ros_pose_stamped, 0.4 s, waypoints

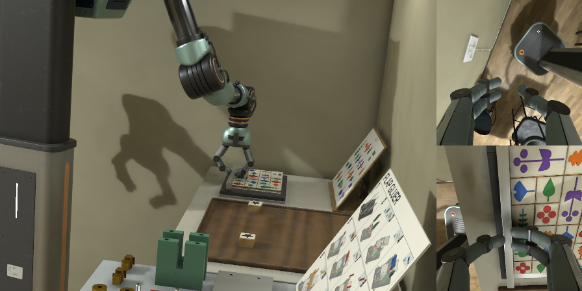R 349 -395 38, -1 0 -100, 22 -97 0, 7, tips 0 -15 131, 12 10 132, -12 10 131. L 220 229 119, 0 0 -100, -82 -58 0, 25, tips 0 22 145, 12 -21 146, -12 -21 146. Base. Camera -1567 -983 560, 93 31 -21, 34 -94 9
right_pose: {position: {x: 0.3490, y: -0.3951, z: 0.0379}, orientation: {x: -0.994, y: -0.113, z: 0.005, w: 0.000}}
right_gripper: {position: 0.0073}
right_thumb: {thumb_x: 0.0000, thumb_y: -0.0146, thumb_z: 0.1305}
right_index: {index_x: 0.0115, index_y: 0.0099, index_z: 0.1315}
right_middle: {middle_x: -0.0115, middle_y: 0.0098, middle_z: 0.1315}
left_pose: {position: {x: 0.2202, y: 0.2292, z: 0.1185}, orientation: {x: -0.887, y: 0.461, z: 0.002, w: 0.001}}
left_gripper: {position: 0.0255}
left_thumb: {thumb_x: 0.0000, thumb_y: 0.0220, thumb_z: 0.1454}
left_index: {index_x: 0.0115, index_y: -0.0206, index_z: 0.1463}
left_middle: {middle_x: -0.0115, middle_y: -0.0206, middle_z: 0.1463}
base: {forward: 0.0000, left: 0.0000, turn_left: 0.000}

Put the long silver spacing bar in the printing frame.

right_pose: {position: {x: 0.3547, y: -0.3931, z: 0.0339}, orientation: {x: -0.993, y: -0.112, z: 0.019, w: -0.004}}
right_gripper: {position: 0.0000}
right_thumb: {thumb_x: 0.0000, thumb_y: -0.0036, thumb_z: 0.1226}
right_index: {index_x: 0.0115, index_y: 0.0025, index_z: 0.1275}
right_middle: {middle_x: -0.0115, middle_y: 0.0020, middle_z: 0.1271}
left_pose: {position: {x: 0.2205, y: 0.2296, z: 0.1184}, orientation: {x: -0.891, y: 0.454, z: 0.002, w: 0.001}}
left_gripper: {position: 0.0260}
left_thumb: {thumb_x: 0.0000, thumb_y: 0.0222, thumb_z: 0.1450}
left_index: {index_x: 0.0115, index_y: -0.0207, index_z: 0.1462}
left_middle: {middle_x: -0.0115, middle_y: -0.0207, middle_z: 0.1462}
base: {forward: 0.0000, left: 0.0000, turn_left: 0.001}
